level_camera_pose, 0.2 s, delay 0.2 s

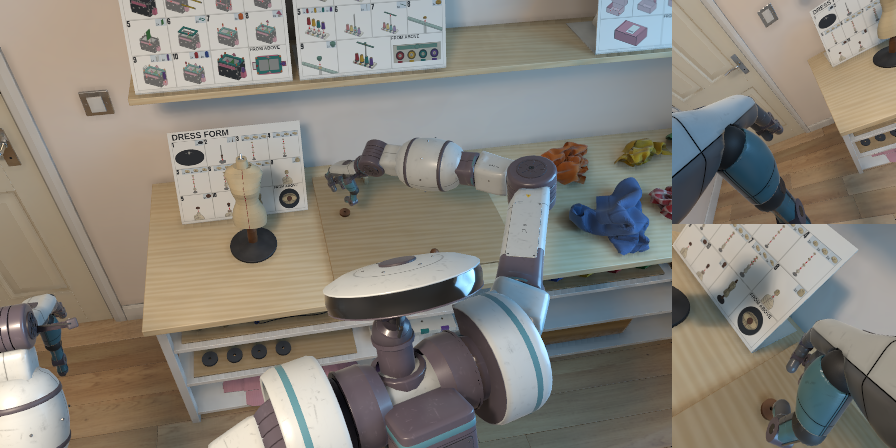R 31 1253 1301, -2 100 -2, -61 1 79, 30, tips 24 25 133, 23 95 142, 9 55 93. L -581 1044 634, 0 100 0, 38 0 -92, 119, tips 22 14 152, 30 -130 154, 6 -130 154. Base. Camera 2150, 1 73 68, 100 -1 0
R508813575498600498439501579030t500500500i500500500m500500500 L355761409500600500538500408119t500500500i500500500m500500500 B500500500

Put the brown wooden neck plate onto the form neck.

R512826578501600500435500576027t500500501i501496494m500499500 L355761408
